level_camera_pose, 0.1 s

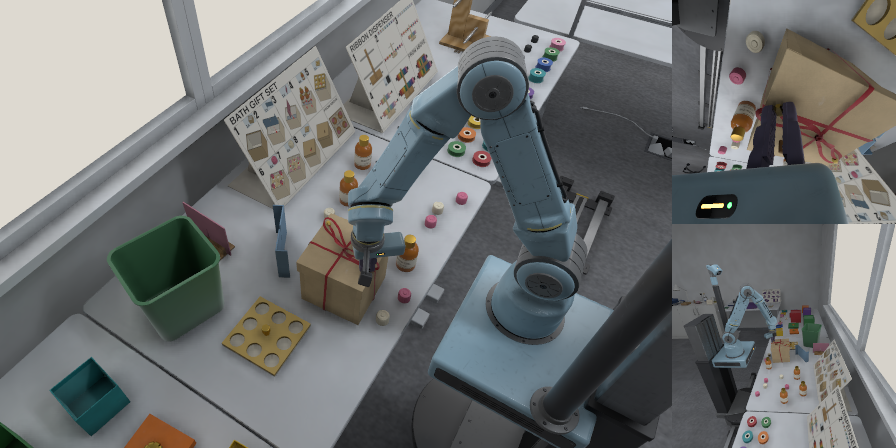R 69 916 660, -1 100 1, -99 0 -13, 9. Base. Camera 1093, 0 76 65, 100 -1 0
R517729415499600501401500487009 B500500500

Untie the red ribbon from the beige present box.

R519723415499600501401499487000
